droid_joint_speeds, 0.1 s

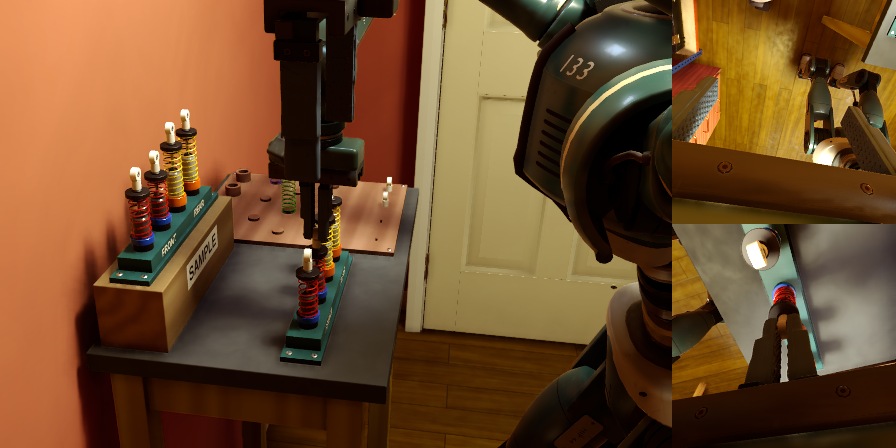R joints 121 10 -123 102 -62 61 168, 404 -15 125, 0 0 -100, 100 -4 0, 8. L joints 1 121 31 104 130 -108 29, 316 366 388, 0 0 -100, 0 -100 0, 110. Torso joints 404. Base. Camera 218 835 547, 17 -89 -43, -98 -19 1

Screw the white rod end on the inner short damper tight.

[0.00, 0.00, 0.00, 0.00, 0.00, 0.00, 0.00, 0.77, 0.00, 0.00, 0.00, 0.00, 0.00, 0.00, 0.00, 0.00, 0.000, 0.000, 0.000, 0.00]
